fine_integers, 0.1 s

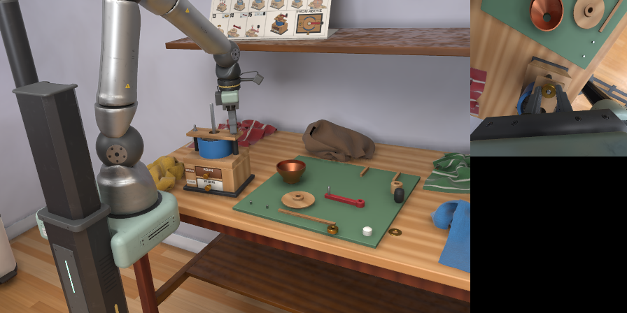R 394 -107 204, 1 0 -100, -85 -52 -1, 27. Base. Camera -669 -827 649, 76 52 -39, 53 -84 -8
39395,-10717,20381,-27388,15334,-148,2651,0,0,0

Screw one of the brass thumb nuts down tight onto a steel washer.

39405,-10685,20405,-23353,21004,-154,18,1,1,-1
